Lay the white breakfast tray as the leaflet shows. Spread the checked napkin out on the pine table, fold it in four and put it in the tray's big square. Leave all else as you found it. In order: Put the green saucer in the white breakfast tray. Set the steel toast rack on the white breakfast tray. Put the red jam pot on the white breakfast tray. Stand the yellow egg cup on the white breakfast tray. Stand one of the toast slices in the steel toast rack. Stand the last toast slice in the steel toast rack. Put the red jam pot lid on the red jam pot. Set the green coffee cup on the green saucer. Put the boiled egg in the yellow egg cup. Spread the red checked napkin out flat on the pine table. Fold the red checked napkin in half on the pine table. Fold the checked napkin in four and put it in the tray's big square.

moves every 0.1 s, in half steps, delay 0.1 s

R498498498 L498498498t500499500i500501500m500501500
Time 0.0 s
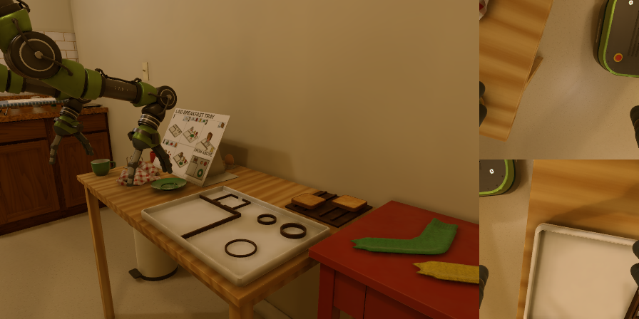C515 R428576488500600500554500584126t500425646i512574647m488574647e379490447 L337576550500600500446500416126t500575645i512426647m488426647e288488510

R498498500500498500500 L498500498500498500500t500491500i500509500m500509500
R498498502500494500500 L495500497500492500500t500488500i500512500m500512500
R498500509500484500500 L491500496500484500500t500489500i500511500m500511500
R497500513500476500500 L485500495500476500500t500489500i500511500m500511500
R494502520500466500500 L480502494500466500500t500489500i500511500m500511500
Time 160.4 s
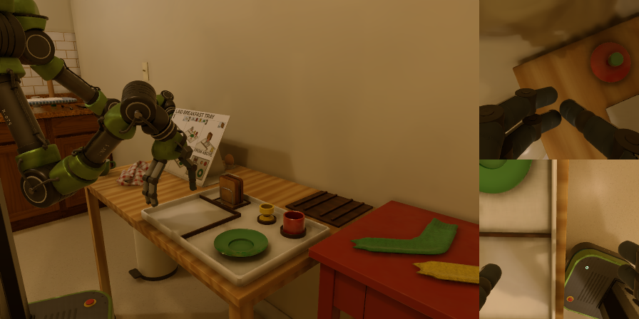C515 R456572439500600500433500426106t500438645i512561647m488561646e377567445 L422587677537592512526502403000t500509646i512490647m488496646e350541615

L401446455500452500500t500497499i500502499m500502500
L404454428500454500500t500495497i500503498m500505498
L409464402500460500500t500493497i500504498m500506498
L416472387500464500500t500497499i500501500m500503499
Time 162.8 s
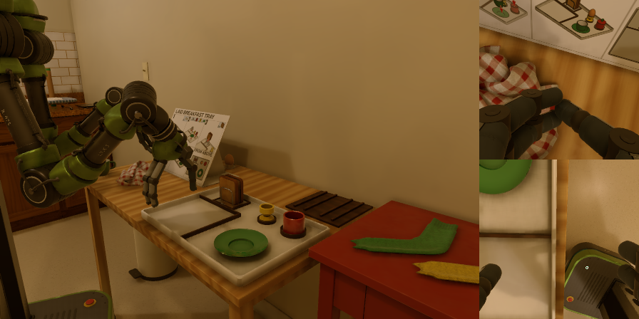C515 R456572439500600500433500426106t500438645i512561647m488561646e378567445 L412574567522592532579503438000t500505645i512494646m488496646e314571557

L595500387500516500500
L593498385500520500500
L591496384500522498500
L586496382498526498500
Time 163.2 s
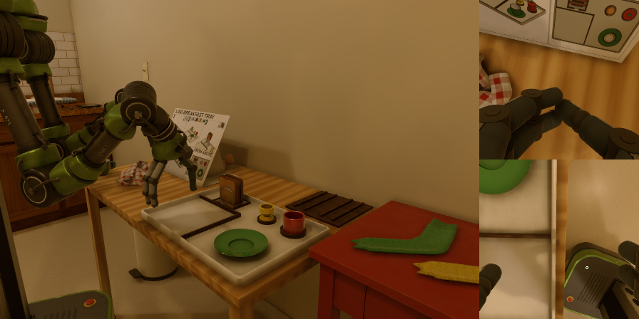C515 R456572439500600500433500426106t500438645i512561647m488561646e377567445 L427575549524592531574503433000t500505645i512494646m488496646e329570554

L582496379498528498500
L577496378498530498500
L566494384498530498500
L557494397498528498500
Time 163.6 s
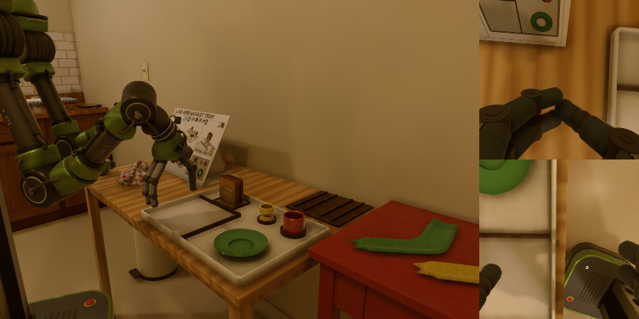C515 R456572439500600500433500426106t500438645i512561647m488561646e377567445 L441574530529592527563503423000t500505645i512494646m488496646e342566548

L543494420500522498500
L529496443500516500500
L516498468
hold
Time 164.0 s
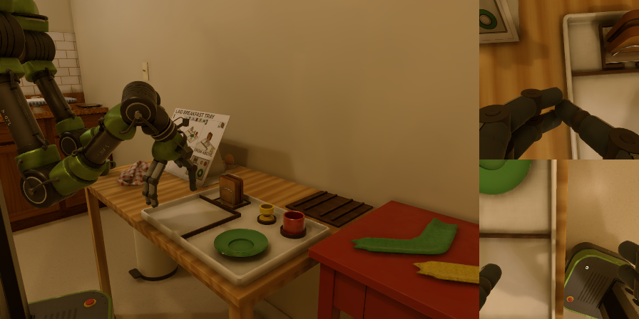C515 R456572439500600500433500426106t500438645i512561647m488561646e377567445 L449574515532592523553503415000t500505645i512494646m488496646e350562543

hold
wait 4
L496498503
hold
hold
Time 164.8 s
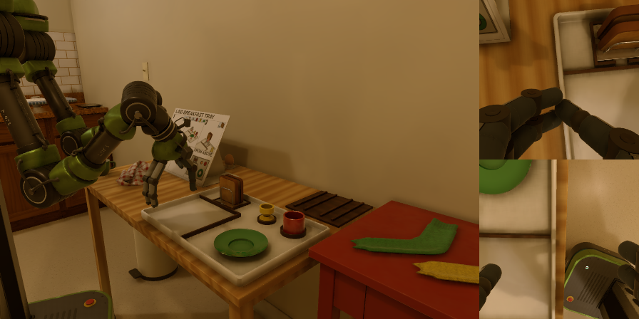C515 R456572439500600500433500426106t500438645i512561647m488561646e377567445 L450574513532592522551502414000t500505645i512494646m488496646e351561542

L491500514498498498500t500500499i500499500m500500499
L483502528497496495500t500509501i500491501m500491501
L472506553494490491500t500517501i500482501m500482501
L460508575492486489500t500521501i500480501m500480501
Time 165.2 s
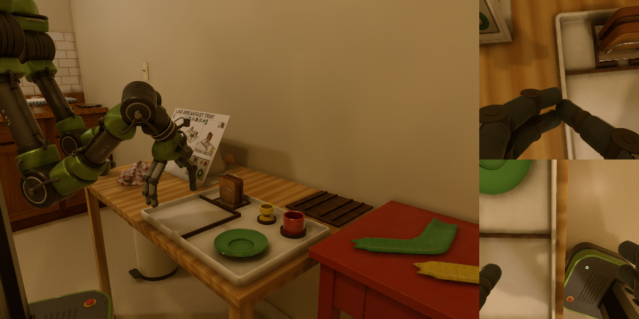C515 R456572439499600500433500426106t500438645i512561647m488561646e377567445 L450574514533592521552501414000t500507645i512493646m488495646e350562543

L447510601489482488500i500486500m500484500
L438510619487480486500
L431510630487478486500
L429506633489476486500
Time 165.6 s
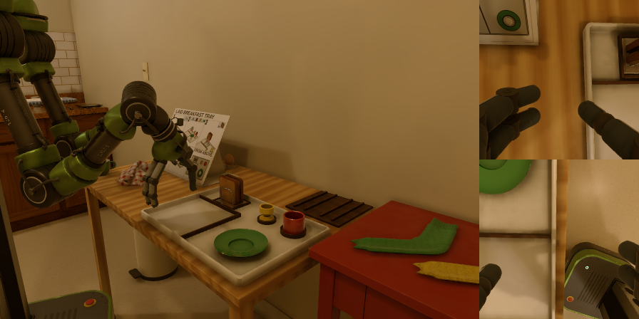C515 R456572439499600500433500426106t500438645i512561647m488561646e377567445 L443576528537591519559493419035t500527646i512474647m488475647e338567550

L427502633491476487500
L427498631492476489500
L425494632494474493500
L422492630497474496500
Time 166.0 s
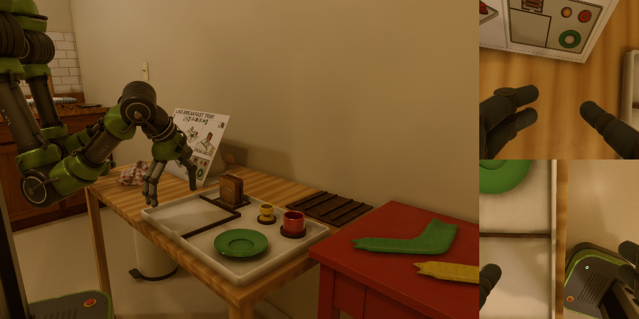C515 R456572439500600500433500426106t500438645i512561647m488561646e377567445 L432576550541589518568484428037t500528646i512473647m488473647e322571556

L422488628500476498500
L420484627502476500500
L419480625504476501500
L416478621507478503500
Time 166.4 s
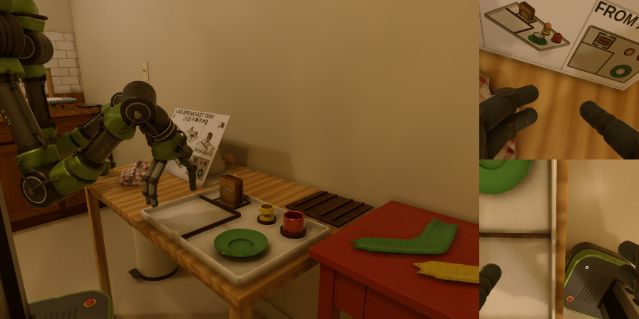C515 R456572439500600500433500426106t500438645i512561647m488561646e377567445 L421575571540589522576481438037t500528646i512473647m488473647e311571557

L414476620509478506500
L412476618513482505500
L410478618516484507500
L407480617518488507500
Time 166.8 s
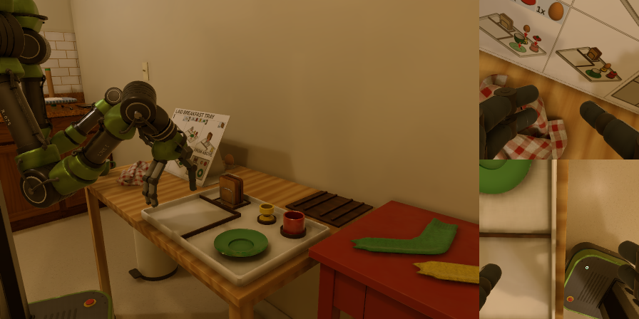C515 R456572439500600500433500426106t500438645i512561647m488561646e377567445 L408571590535589530583485447037t500528646i512473647m488473647e306571555

L407484617520494508500
L407490615522500506500
L411500616524508505500
L415510615523516503500
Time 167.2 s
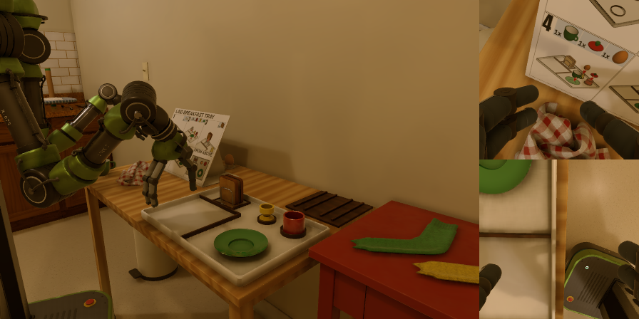C515 R456572439500600500433500426106t500438645i512561647m488561646e378567445 L394569609531586540586492449037t500528646i512473647m488473647e305571552

L432522616523524503500
L448530617521532502500
L476538615517540503500
L502544612513546503500
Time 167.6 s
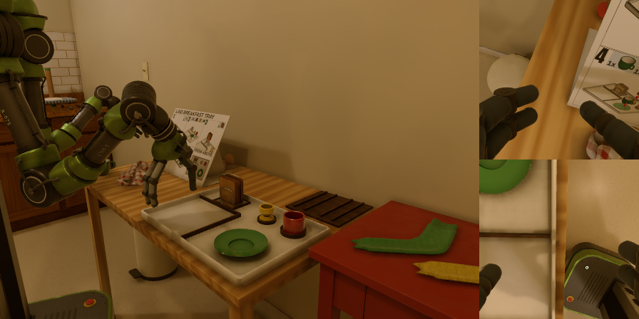C515 R456572439500600500433500426106t500438645i512561647m488561646e378567445 L382571628535581546579500439037t500528646i512473647m488473647e308571552

L532546608509548506500
L554544605506548511500
L575540605501546514500
L589536604497542517500
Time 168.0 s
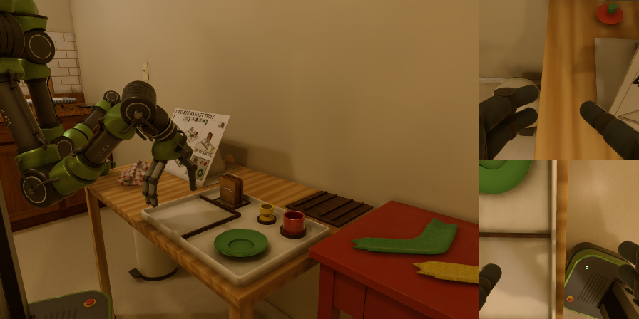C515 R456572439500600500433500426106t500438645i512561647m488561646e378567445 L386579646544580541561506421037t500528646i512473647m488473647e316571567

L598532602494540520500
L604530599490538522500
L611530592489536525500
L614534581485534528500
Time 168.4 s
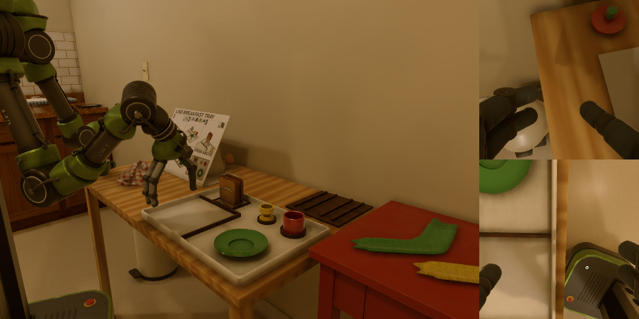C515 R456572439500600500433500426106t500438645i512561647m488561646e377567445 L401585662544585529541510409037t500528646i512473647m488473647e330563590

L614536560485532528500
L610536541485528526500
L605532513488522521500
L598528492491516514500
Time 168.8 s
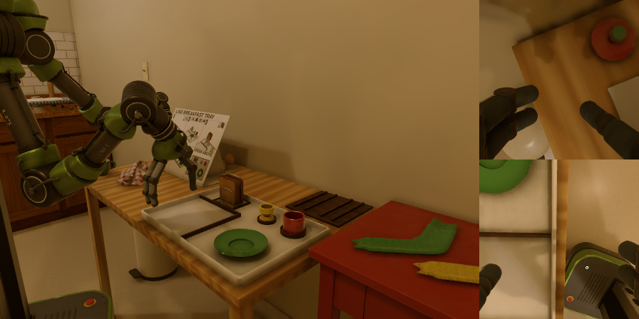C515 R456572439500600500433500426106t500438645i512561647m488561646e377567445 L420591673535593514522506403037t500528646i512473647m488473647e348545611

L588522470496510509500
L579518457
L570514451
L560510455
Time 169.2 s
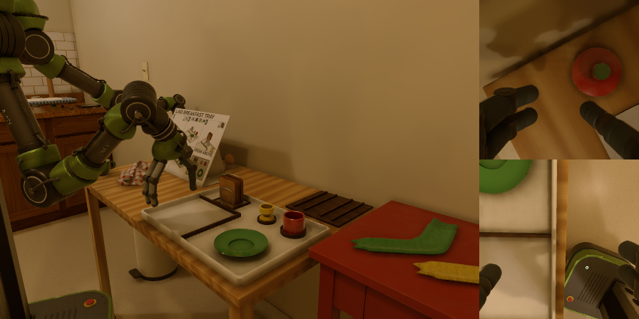C515 R456572439500600500433500426106t500438645i512561647m488561646e377567445 L435595670529595508514504401037t500528646i512473647m488473647e361530617

L548506464
L534502475
L519500484
hold
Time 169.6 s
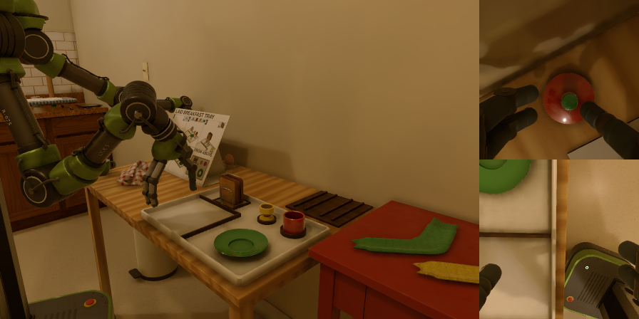C515 R456572439500600500433500426106t500438645i512561647m488561646e377567445 L444597664529595508514504401037t500528646i512473647m488473647e366527615

hold
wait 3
L497498496
L497498495
hold
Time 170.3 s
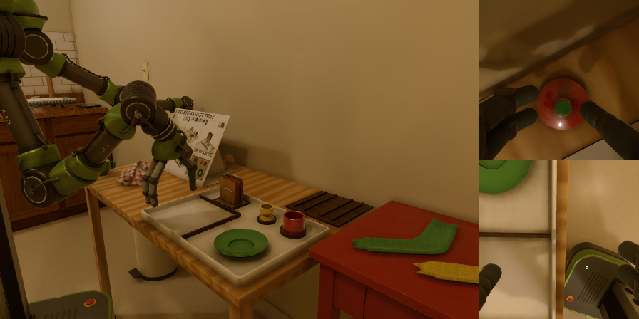C515 R456572439500600500433500426106t500438645i512561647m488561646e377567445 L445597663529595508514504401037t500528646i512473647m488473647e367526615

hold
hold
hold
L497504496t500494500i500506500m500506500
L497512496
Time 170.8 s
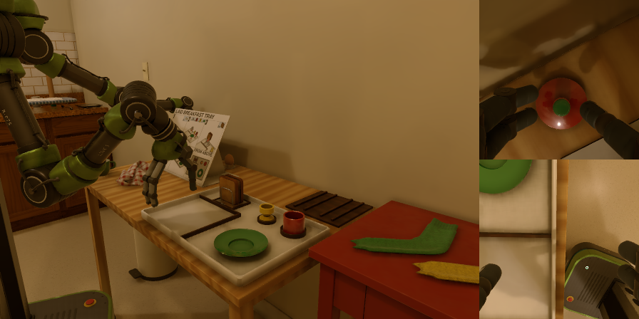C515 R456572439500600500433500426106t500438645i512561647m488561646e377567445 L445597663529595508514504401037t500528646i512473647m488473647e367527615

L497518496t500494500i500506500m500506500
L495520497t500494500i500506500m500506500
L495514497t500494500i500506500m500506500
Lt500494500i500506500m500506500
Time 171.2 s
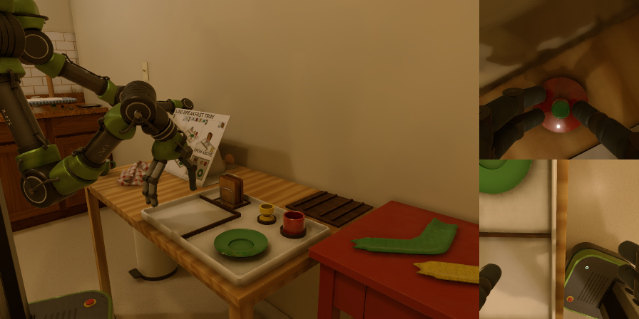C515 R456572439500600500433500426106t500438645i512561647m488561646e377567445 L445600663529595508514504401022t500520646i512481647m488481647e367526615

Lt500494500i500506500m500506500
Lt500494500i500506500m500506500
Lt500497500i500506500m500506500
Lt500500499i500506499m500501499
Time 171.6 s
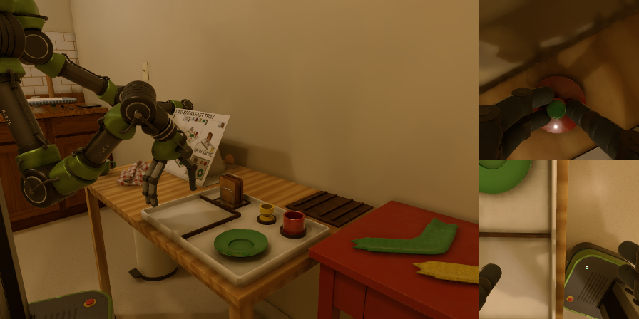C515 R456572439500600500433500426106t500438645i512561647m488561646e377567445 L444601663529595508514504401010t500514646i512488647m488486648e367526615

Lt500497499i500502499m500503499
Lt500493498i500502499m500505498
Lt500492497i500503498m500506498
hold
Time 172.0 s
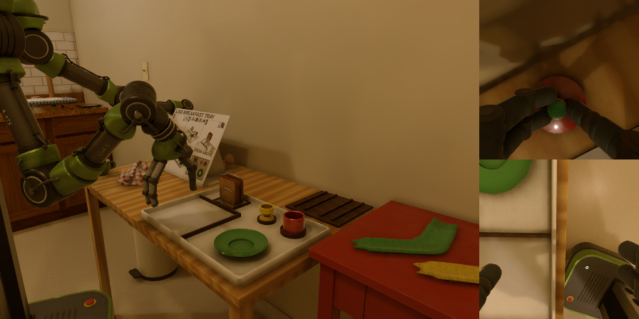C515 R456572439500600500433500426106t500438645i512561647m488561646e377567445 L444601663529595508514504401009t500514646i512489647m488486647e367526615

Lt500494498
hold
hold
L498494498
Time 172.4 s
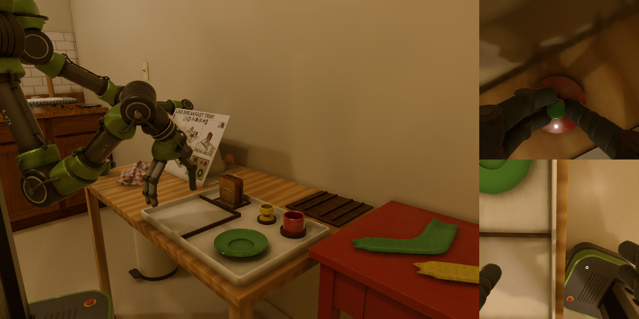C515 R456572439500600500433500426106t500438645i512561647m488561646e377567445 L444601663529595508514504401008t500513646i512489646m488486647e367526615

L498488498
L494478501
L489472504
L474472513
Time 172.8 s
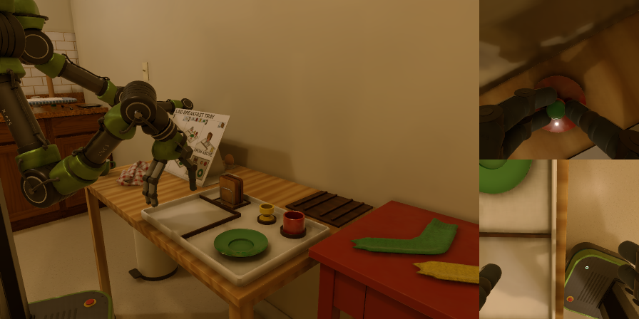C515 R456572439500600500433500426106t500438645i512561647m488561646e377567445 L444600663529595508514504401008t500513646i512489646m488486647e367527615

L458476523
L443480532
L436486537
L433488540
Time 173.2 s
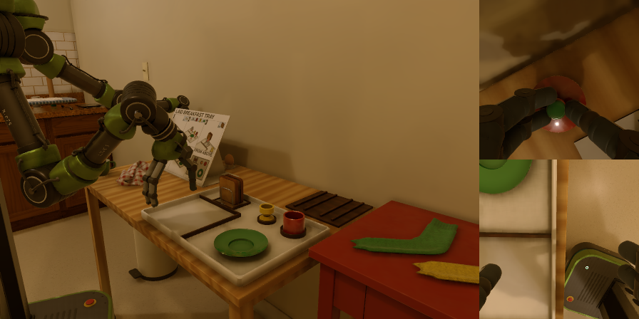C515 R456572439500600500433500426106t500438645i512561647m488561646e377567445 L438596667529595508514504401008t500513646i512489646m488486647e363531615

L436490537
L445492532
L460494523
hold
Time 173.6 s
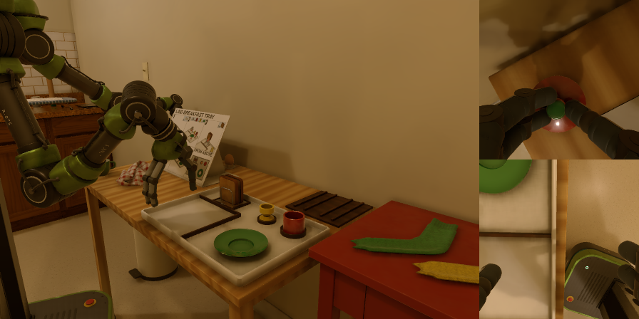C515 R456572439500600500433500426106t500438645i512561647m488561646e377567445 L429595673529595508514504401008t500513646i512489646m488486647e358533617

L489496504
hold
hold
hold
L490492502500496500500
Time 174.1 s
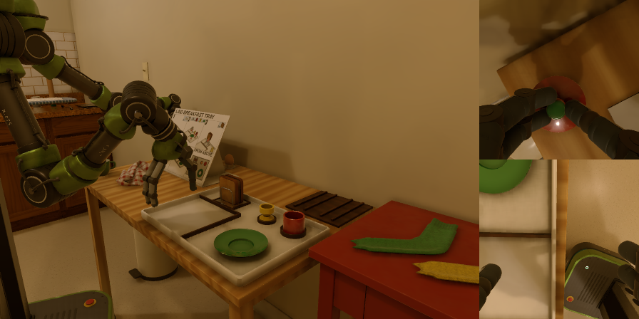C515 R456572439500600500433500426106t500438645i512561647m488561646e377567445 L427594674529595508514504401008t500513646i512489646m488486647e357533618

L481486506500490500500
L464474512500480500500
L447464519500472500500
L429452523500464500500
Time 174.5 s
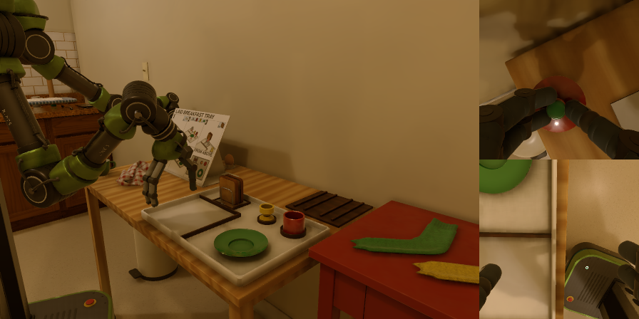C515 R456572439500600500433500426106t500438645i512561647m488561646e377567445 L424592676528595510520504402008t500513646i512489646m488486647e355535617

L419446523500458500500
L411444516500452500500
L409446504500450500500t500493497m500507497
L406452489500450500500i500504499m500508497
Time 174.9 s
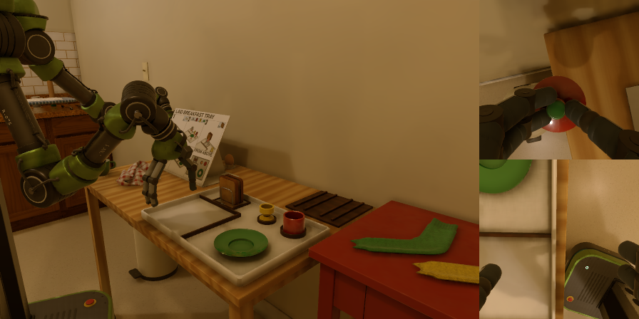C515 R456572439500600500433500426106t500438645i512561647m488561646e377567445 L411584680525595516543504410008t500513646i512489646m488486647e347543614

L407458472500452500500t500492497
L406466452500452500500
L409472433500454500500i500505498
L413482414500456500500
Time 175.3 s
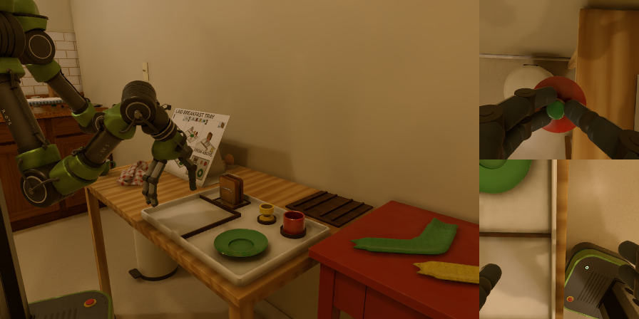C515 R456572439500600500433500426106t500438645i512561647m488561646e377567445 L398578677521595522563504422008t500513645i512489647m488486647e337553606

L418488398500460500500
L427496384498466500500
L438502374498472500500
L450508367498480500500
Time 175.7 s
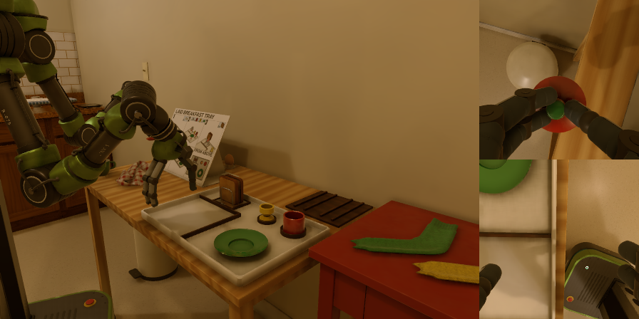C515 R456572439500600500433500426106t500438645i512561647m488561646e377567445 L383576660515595526580504440007t500513645i512489646m488486647e328563591

L464512362500486500500
L476514360500490500500
L487514358
L497514356t500495498i500503499m500507498
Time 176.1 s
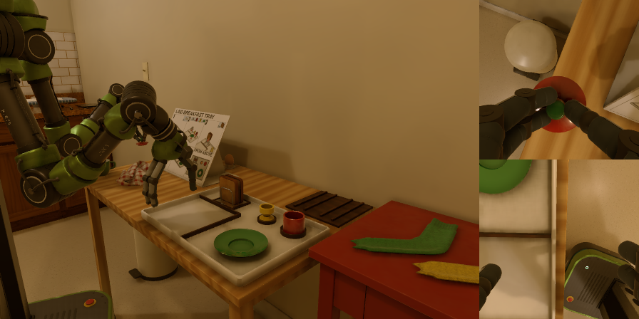C515 R456572439500600500433500426106t500438645i512561647m488561646e377567445 L377578638513595527585504447007t500513645i512489646m488487647e320570572

L505512356
L512512357498502500500
L518510358498504500500
L525508360498506500500
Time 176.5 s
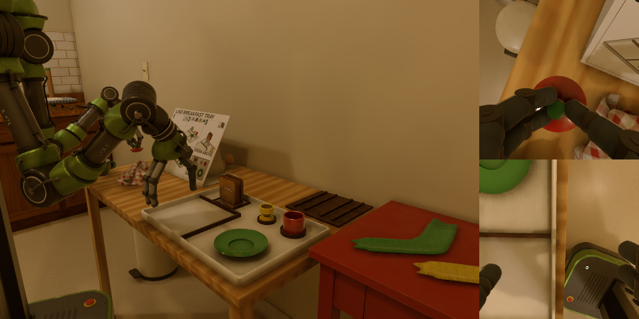C515 R456572439500600500433500426106t500438645i512561647m488561646e377567445 L378580615512595527585504448008t500513646i512489647m488487647e310571555

L533504363500508500500
L540500365500510498500t500493498i500504499m500508497
L546496366500510498500
L553490369498512498500
